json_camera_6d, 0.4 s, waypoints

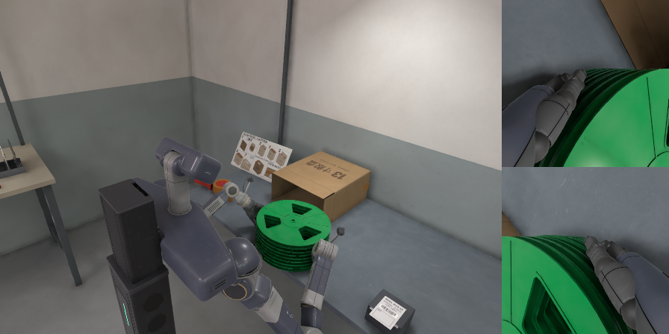R 250 326 1323, -42 -19 89, 57 71 42, 29, tips 55 104 74, 26 143 97, 4 153 102, -18 144 98, -39 123 85. L 96 243 1473, 82 47 -33, -10 -45 -89, 30, tips 55 -104 74, 27 -144 97, 5 -154 102, -17 -145 97, -40 -123 86. Base. Camera 996, 2 -89 -46
{"right": {"position": [0.250, 0.326, 1.323], "rotation": [0.708, -0.679, 0.194, 0.565, 0.709, 0.421], "gripper": 0.029, "thumb": [0.055, 0.104, 0.074], "index": [0.026, 0.143, 0.097], "middle": [0.004, 0.153, 0.102], "ring": [-0.018, 0.144, 0.098], "little": [-0.039, 0.123, 0.085]}, "left": {"position": [0.096, 0.243, 1.473], "rotation": [0.569, -0.755, 0.324, -0.098, -0.454, -0.886], "gripper": 0.030, "thumb": [0.055, -0.104, 0.074], "index": [0.027, -0.144, 0.097], "middle": [0.005, -0.154, 0.102], "ring": [-0.017, -0.145, 0.097], "little": [-0.040, -0.123, 0.086]}, "base": [0.000, 0.000, 0.000]}

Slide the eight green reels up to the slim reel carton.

{"right": {"position": [0.243, 0.321, 1.327], "rotation": [0.710, -0.680, 0.187, 0.548, 0.699, 0.460], "gripper": 0.015, "thumb": [0.055, 0.104, 0.074], "index": [0.026, 0.142, 0.098], "middle": [0.006, 0.138, 0.117], "ring": [-0.020, 0.141, 0.101], "little": [-0.040, 0.122, 0.086]}, "left": {"position": [0.098, 0.245, 1.468], "rotation": [0.570, -0.754, 0.327, -0.124, -0.473, -0.872], "gripper": 0.014, "thumb": [0.055, -0.104, 0.074], "index": [0.026, -0.143, 0.096], "middle": [0.006, -0.141, 0.114], "ring": [-0.022, -0.147, 0.095], "little": [-0.040, -0.123, 0.085]}, "base": [0.001, 0.006, 0.000]}
